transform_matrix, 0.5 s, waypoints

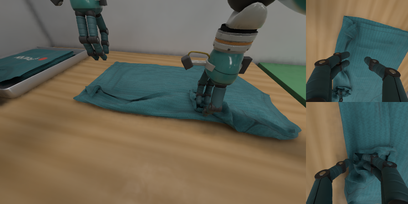R 411 -143 41, 1 -1 -100, 99 -16 1, 27, tips 0 -23 145, 12 20 146, -12 22 146. L 531 150 146, 0 0 -100, 100 0 0, 34, tips 0 26 145, 12 -25 147, -12 -25 146. Base. Head 0 42. Camera 192 0 250, 74 0 -67, 0 -100 0
right matrix: 0.156 0.988 0.005 0.411 0.988 -0.156 -0.010 -0.143 -0.009 0.007 -1.000 0.041; gripper: 0.027; thumb: 0.000 -0.023 0.145; index: 0.012 0.020 0.146; middle: -0.012 0.022 0.146
left matrix: 0.004 1.000 0.001 0.531 1.000 -0.004 -0.004 0.150 -0.004 0.001 -1.000 0.146; gripper: 0.034; thumb: 0.000 0.026 0.145; index: 0.012 -0.025 0.147; middle: -0.012 -0.025 0.146
base: 0.000 0.000 0.000
head: 0.002 0.732

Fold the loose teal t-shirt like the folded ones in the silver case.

right gripper: 0.014; thumb: 0.000 -0.018 0.145; index: 0.012 0.011 0.147; middle: -0.012 0.014 0.146
left matrix: 0.004 1.000 0.001 0.531 1.000 -0.004 -0.006 0.150 -0.006 0.001 -1.000 0.146
